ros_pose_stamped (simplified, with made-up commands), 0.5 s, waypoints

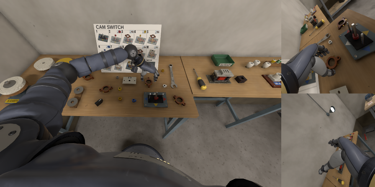R 358 -444 1327, 90 43 -4, 43 -90 0, 96, tips 15 -12 123, 21 106 124, 4 106 125, -13 107 122, -28 104 102. L 565 71 897, 0 0 -100, -26 97 0, 66, tips 15 -6 124, 21 -87 126, 4 -87 125, -13 -88 122, -28 -90 109. Head 14 56. Camera 119 17 1394, 54 13 -83, 24 -97 0
right_pose: {position: {x: 0.3576, y: -0.4437, z: 1.3274}, orientation: {x: -0.704, y: -0.160, z: -0.675, w: 0.153}}
right_gripper: {position: 0.0960}
right_thumb: {thumb_x: 0.0149, thumb_y: -0.0120, thumb_z: 0.1231}
right_index: {index_x: 0.0211, index_y: 0.1056, index_z: 0.1242}
right_middle: {middle_x: 0.0039, middle_y: 0.1063, middle_z: 0.1253}
right_ring: {ring_x: -0.0125, ring_y: 0.1067, ring_z: 0.1216}
right_little: {little_x: -0.0282, little_y: 0.1044, little_z: 0.1022}
left_pose: {position: {x: 0.5649, y: 0.0708, z: 0.8974}, orientation: {x: -0.131, y: 0.991, z: -0.001, w: 0.001}}
left_gripper: {position: 0.0663}
left_thumb: {thumb_x: 0.0148, thumb_y: -0.0059, thumb_z: 0.1245}
left_index: {index_x: 0.0215, index_y: -0.0873, index_z: 0.1257}
left_middle: {middle_x: 0.0037, middle_y: -0.0871, middle_z: 0.1253}
left_ring: {ring_x: -0.0128, ring_y: -0.0877, ring_z: 0.1218}
left_little: {little_x: -0.0279, little_y: -0.0901, little_z: 0.1086}
head: {pan: 0.242, tilt: 0.978}

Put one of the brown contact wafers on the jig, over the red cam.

right_pose: {position: {x: 0.3577, y: -0.4438, z: 1.3274}, orientation: {x: -0.704, y: -0.160, z: -0.675, w: 0.153}}
left_pose: {position: {x: 0.5647, y: 0.0705, z: 0.8727}, orientation: {x: -0.131, y: 0.991, z: -0.001, w: 0.001}}
left_gripper: {position: 0.0337}
left_thumb: {thumb_x: 0.0148, thumb_y: -0.0179, thumb_z: 0.1245}
left_index: {index_x: 0.0215, index_y: -0.0765, index_z: 0.1257}
left_middle: {middle_x: 0.0037, middle_y: -0.0757, middle_z: 0.1253}
left_ring: {ring_x: -0.0128, ring_y: -0.0763, ring_z: 0.1218}
left_little: {little_x: -0.0279, little_y: -0.0782, little_z: 0.1096}
head: {pan: 0.240, tilt: 0.978}
